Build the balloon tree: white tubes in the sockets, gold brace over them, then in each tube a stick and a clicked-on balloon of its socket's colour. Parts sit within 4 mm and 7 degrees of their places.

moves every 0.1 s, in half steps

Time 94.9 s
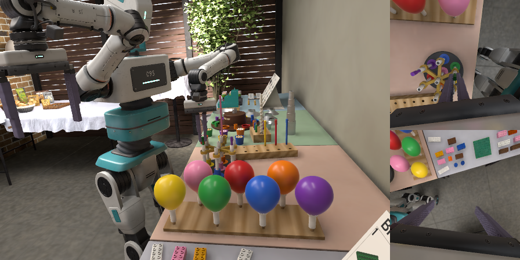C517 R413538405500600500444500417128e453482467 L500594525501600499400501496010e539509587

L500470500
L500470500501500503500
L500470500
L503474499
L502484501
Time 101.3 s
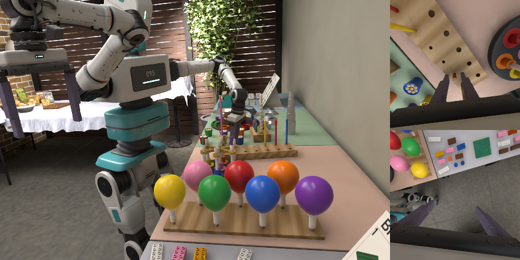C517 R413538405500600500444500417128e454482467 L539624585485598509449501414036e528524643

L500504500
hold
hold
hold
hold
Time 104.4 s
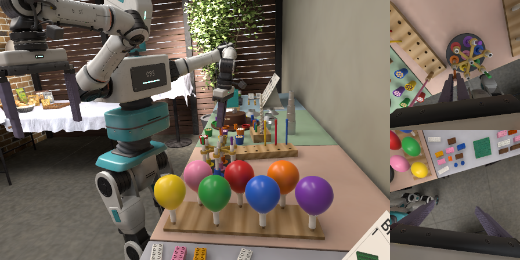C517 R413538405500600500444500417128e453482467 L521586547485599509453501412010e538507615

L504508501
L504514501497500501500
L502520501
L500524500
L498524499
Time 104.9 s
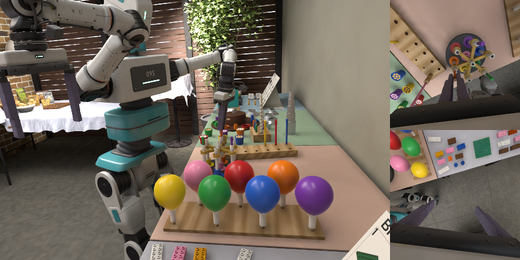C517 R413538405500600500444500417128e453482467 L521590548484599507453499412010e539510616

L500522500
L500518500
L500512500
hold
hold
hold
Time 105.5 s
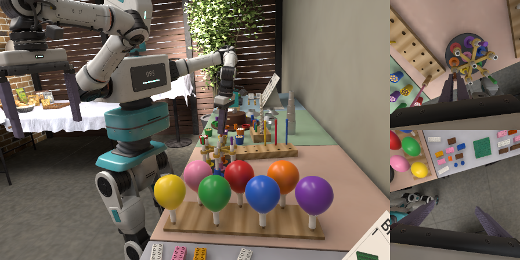C517 R413538405500600500444500417128e453482467 L521594547484599507453499412010e539511616

L500502500500500500526
hold
hold
hold
hold
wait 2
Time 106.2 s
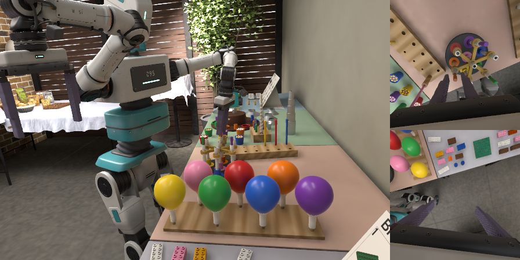C517 R413538405500600500444500417128e453482467 L521594547484599507453499412036e539512616

hold
hold
hold
L507480498
L518460497499500497500e494478504
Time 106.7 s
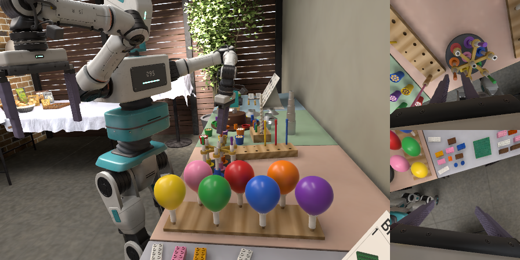C517 R413538405500600500444500417128e453482467 L522591547485599507453499412036e539511616

L545450498e493476508
L573452501499500496500
L596462504497502495500
L604474509497502495500
L608486517497502495500
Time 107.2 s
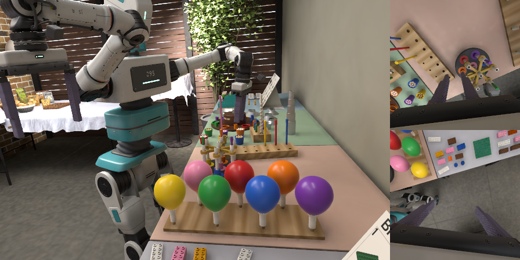C517 R413538405500600500444500417128e453482467 L545581549488599505452499412036e538508618

L606494523497502495500
L606500531497500495500
L606502535498500493500e499500502
L602504540498502493500
L599506544498502493500
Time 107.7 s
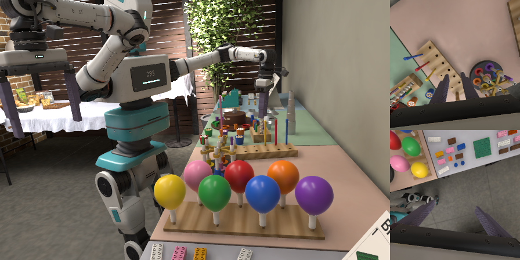C517 R413538405500600500444500417128e453482467 L570581557492600503451498413036e538509619

L597510551498502493500
L595512557498502493500
L591514562498500493500
L586516565498500493500
L579516566498502493500
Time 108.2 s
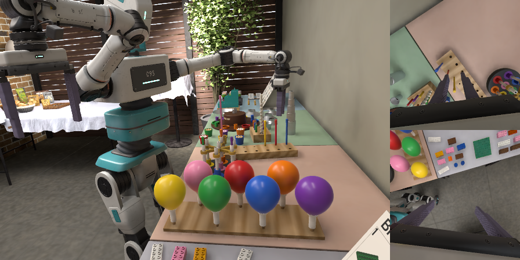C517 R413538405500600500444500417128e453482467 L596584572497600501450499413036e539513618

L571518566
L552520553499502496500
L532520536
L517518518499500496500
L505518504
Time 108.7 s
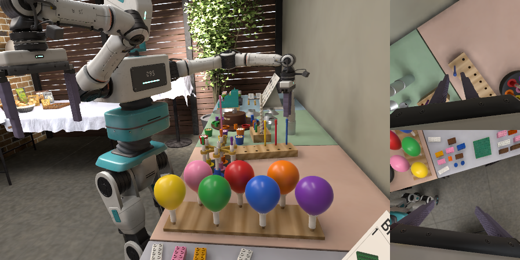C517 R413538405500600500444500417128e453482467 L608589585500600499449499414036e540518616

L500516500
L501510498
hold
hold
hold
L500514500
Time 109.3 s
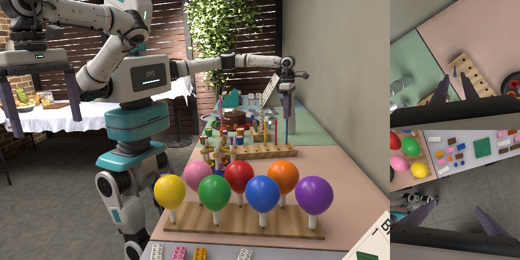C517 R413538405500600500444500417128e453482467 L608592585500600499449500414036e540518617

L500530500
L500540500502500501500
L501538498502500501464
L501526498
L500512500
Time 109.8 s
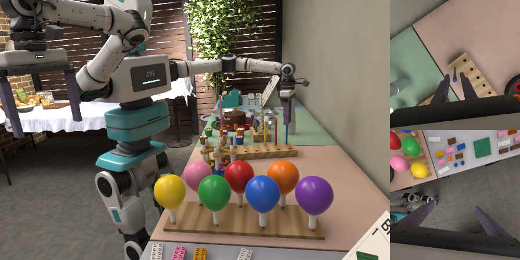C517 R413538405500600500444500417128e453482467 L608600584500600500449500414022e540522615

hold
hold
hold
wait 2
L502488501
L502474501
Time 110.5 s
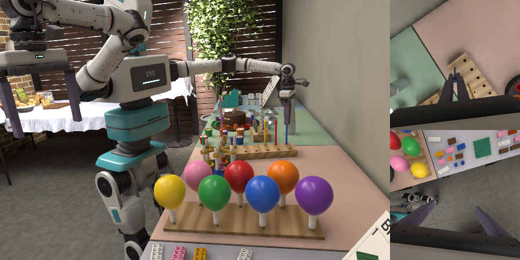C517 R413538405500600500444500417128e453482467 L608600585500600500449500414010e540522615

L500458500
L497452497
L483456488e496472513
L468462477e490470524
L446460459
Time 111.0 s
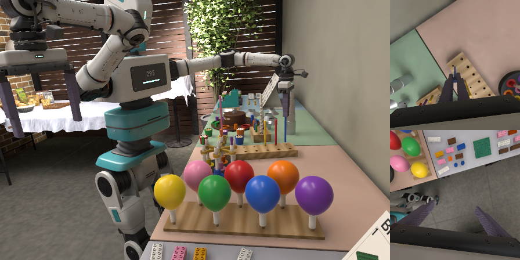C517 R413538405500600500444500417128e454481467 L604588582500600500449500414010e539516619

L429456447
L421454440499498502500
L419454439
L419456439
L417458439
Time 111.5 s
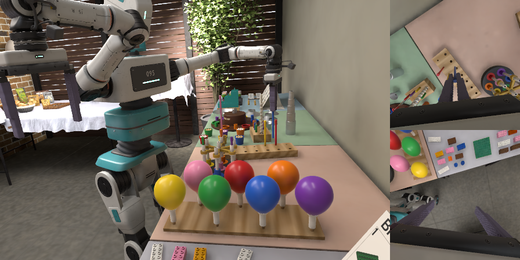C517 R413538405500600500444500417128e454482467 L586577568501600500450501414010e536509625

L418458437e497472491
L418458437499498502500
L418460437
L417462439
L417462439
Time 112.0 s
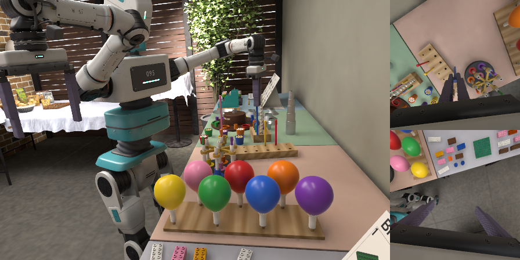C517 R413538405500600500444500417128e454481467 L561565550500600500451500413010e536503620

L418464437500498500500
L416466436e499466453
L416468436e496464448
L416470436e495468446
L416472436499498502500e492470441
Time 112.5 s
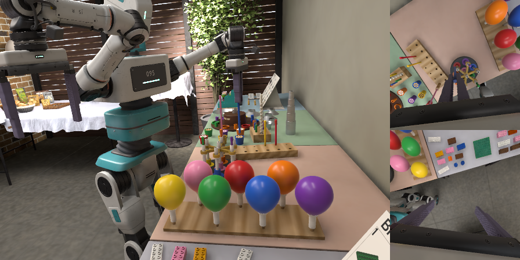C517 R413538405500600500444500417128e454482467 L538556532501600500452501412010e535494607

L414476435e490470435
L415484434e487472432
L420500437
L429514447499498502500
L451528465
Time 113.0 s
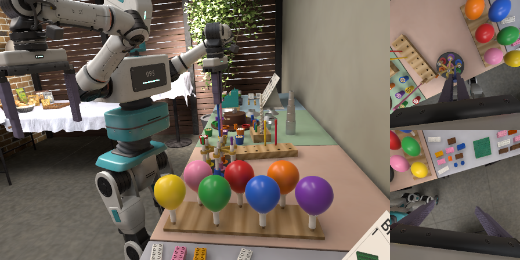C517 R413538405500600500444500417128e454482467 L518554517500600501452501412010e532488589

L475536481
L492534493
L499526497
L500516500
L500508500
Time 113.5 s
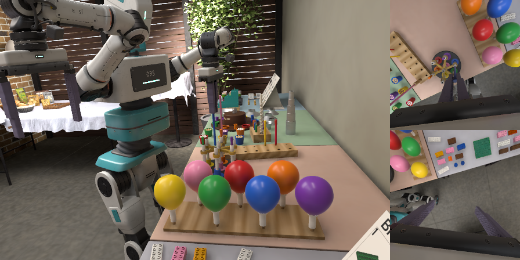C517 R413538405500600500444500417128e453482467 L513562513500600500453500412010e533490585

hold
hold
hold
L502504501498500499500
L502510501
L502516501
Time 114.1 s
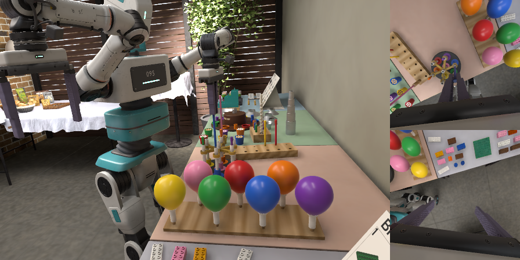C517 R413538405500600500444500417128e453482467 L513563513500600499453499412010e533491586

L500520500
L500524500
L500524500
L500522500
L500520500
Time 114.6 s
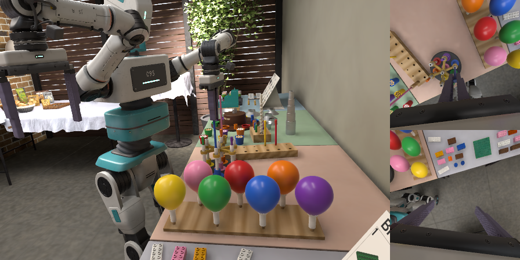C517 R413538405500600500444500417128e453482467 L513568513500600500453500412010e534493585

L500512500
hold
hold
L500504500500500500526
hold
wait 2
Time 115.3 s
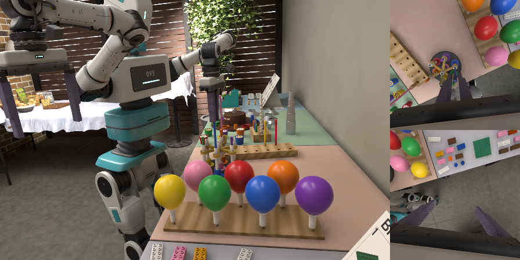C517 R413538405500600500444500417128e453482467 L513570513500600500453500412029e534494585

hold
hold
hold
hold
hold
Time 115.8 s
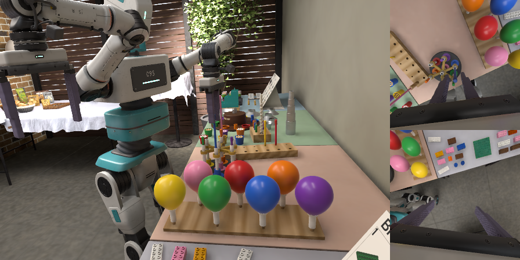C517 R413538405500600500444500417128e453482467 L513571513500600499453500412036e534494585

hold
L519500494
L545502485
L574504487500502500500
L595506494
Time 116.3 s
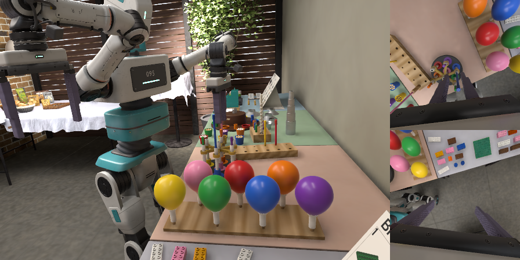C517 R413538405500600500444500417128e453482467 L520571511500600500453500412036e535496585

L604510516e511516525
L604512535e511514537
L596512553
L588514565501502498500
L583516574
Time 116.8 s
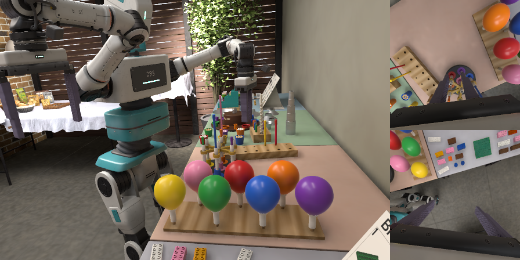C517 R413538405500600500444500417128e453482467 L549574521500600500452500412036e538501596

L577516578500502500500
L573514583
L570516587
L566518587501502498500e495514559
L563518589e492510556
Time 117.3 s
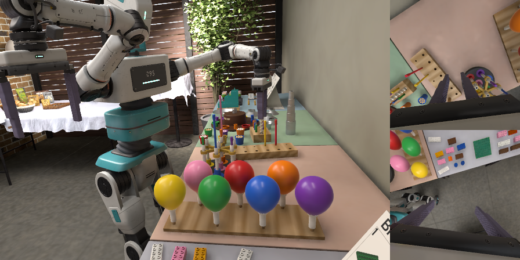C517 R413538405500600500444500417128e453482467 L569579544500600499450499413036e539507613

L563516590
L560518592
L558520593500502500500
L558520593
L554520592
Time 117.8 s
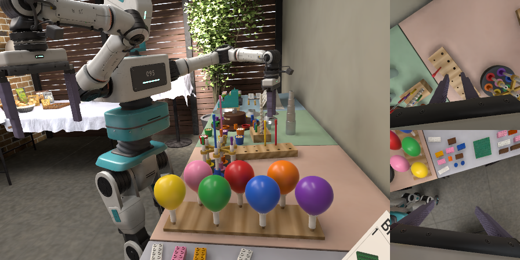C517 R413538405500600500444500417128e454481467 L583583567500600499449499414036e536512627

L549522586
L539522566503502499500
L526520542
L512520521
L504520506
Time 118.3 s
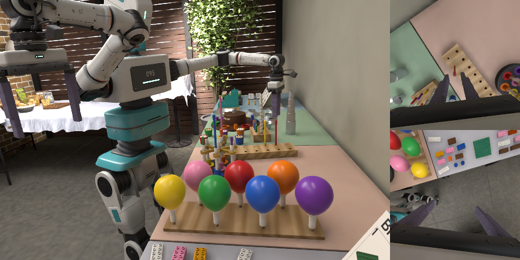C517 R413538405500600500444500417128e454481467 L594589585500600500448500414036e535515631

L500516500
L501510498
hold
hold
hold
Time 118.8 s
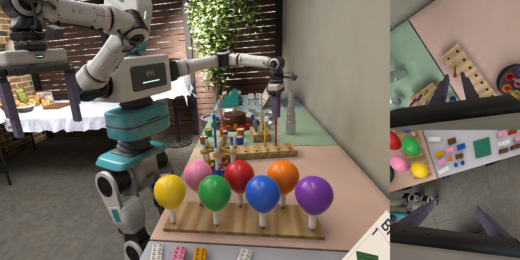C517 R413538405500600500444500417128e454481467 L594592585500600500448500414036e535516630

L500514500
L500530500e501500496
L500538500e501504496
L500536500500498500464
L498526499
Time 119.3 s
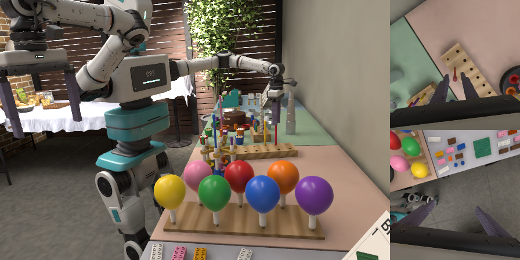C517 R413538405500600500444500417128e454482467 L594600585500600500449500414036e535517629

L500512500
hold
hold
hold
hold
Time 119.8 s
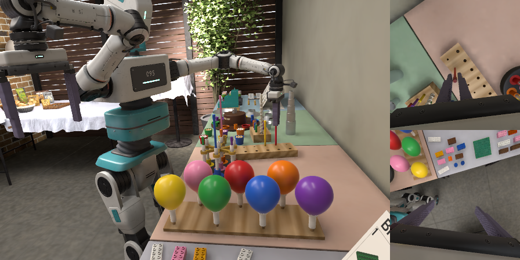C517 R413538405500600500444500417128e454482467 L594601585500600500449500414018e536518629

hold
hold
L500488500
L500472500
L500458500
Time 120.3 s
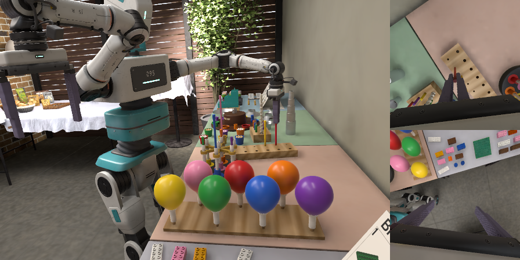C517 R413538405500600500444500417128e454482467 L594598585500600500449500414010e535517630

L496454499
L487458489
L473464478
L456460462
L439456448499498502500
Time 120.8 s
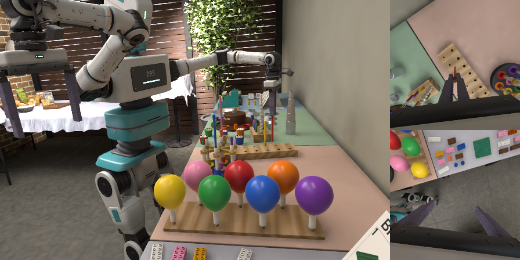C517 R413538405500600500444500417128e454482467 L587585579501600500449500414010e534513632

L430456443
L429458442499498502500e497476497
L427460440
L427460440499498502500
L427460440
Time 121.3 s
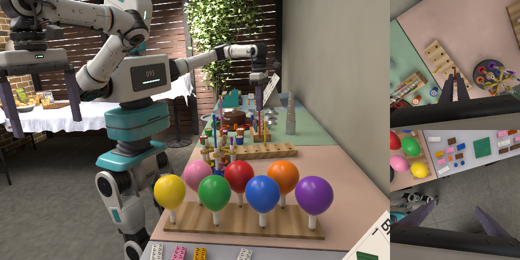C517 R413538405500600500444500417128e454482467 L569575564500600500451500413010e533508630

L427460440
L427462440500498500500
L427462440e504468463
L427464440499498502500e503464459
L427466440
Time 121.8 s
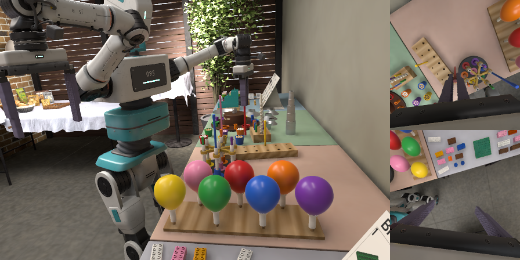C517 R413538405500600500444500417128e454482467 L549564548501600500452500412010e535500622

L431468441
L437474448499498502500
L450486460
L466498474
L485508487
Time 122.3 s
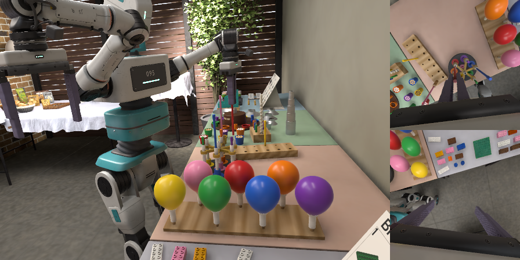C517 R413538405500600500444500417128e454482467 L534559535500600500453500412010e535494611

L495516496
L500516500
L502510501
hold
hold
hold
